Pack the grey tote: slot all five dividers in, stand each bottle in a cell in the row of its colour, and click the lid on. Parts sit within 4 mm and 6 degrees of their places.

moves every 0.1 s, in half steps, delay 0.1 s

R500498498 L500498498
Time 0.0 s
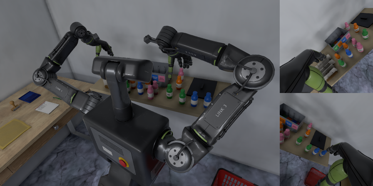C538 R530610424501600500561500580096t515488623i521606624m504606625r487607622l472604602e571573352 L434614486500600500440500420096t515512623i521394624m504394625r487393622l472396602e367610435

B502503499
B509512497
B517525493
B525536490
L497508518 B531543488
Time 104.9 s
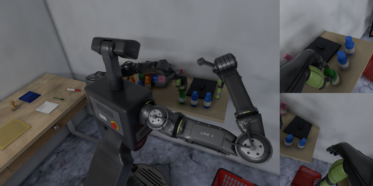C538 R582636413500600500566500575096t515488623i521606624m504606625r487607622l472604602e571624328 L548675473515597480419500441012t515473624i515436625m506456574r490460566l479461560e461652512

Lt501483495m500500497r500500497
L498492500m500500497r500500497l501499497
L498470500m500500497r500500497
L496442501m500500497r500500497l500500498
L493408505m500500497r500500497l500500498e514446504
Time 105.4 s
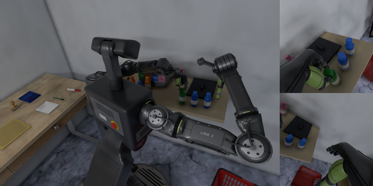C538 R582636413500600500566500575096t515488623i521606624m504606625r487607622l472604602e571624328 L548669473515597479419500441010t515472624i516438625m506456569r490460561l479460555e462649512

L488386512e511432506
L472386536500496500500t503484496m500500497r500499497l500499498e490436515
L453406563500494500500e464450525
L437438589500492500500m500500497l500499498
L427470604500490500500
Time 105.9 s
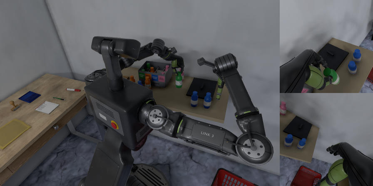C538 R582636412500600500566500575096t515488623i521606624m504606625r487607622l472604602e571624328 L539644486515597480422500438010t515472624i517438625m506456565r490459557l478459552e456635517

L422482609500490498500m500499498r500499499l500499499
L422490607500490500500
L424490607500490500500
L426490608502490500500r499499499
L424490607502490500500e416498507
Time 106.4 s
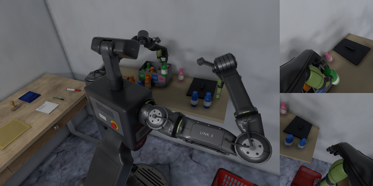C538 R582636413500600500566500575096t515488623i521606624m504606625r487607622l472604602e571624328 L521641513518597481427500432011t515472624i516438625m506455563r490458556l478458551e435637523

L424490607500490500500e417494503
L424490609500490500500
L424490609500490500500
L424488605500490500500
L432492596502492500500
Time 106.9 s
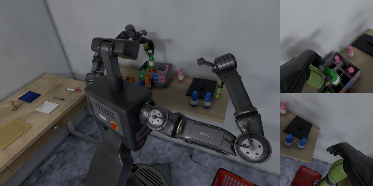C538 R582635413500600500566500575096t515488623i521606624m504606625r487607622l472604602e571624328 L499639545520597483434500425011t515472624i516438625m506455563r490458556l478458551e412637523

L448504571502494500500
L469516542500496500500
L487512518
L495502503502498500500
hold
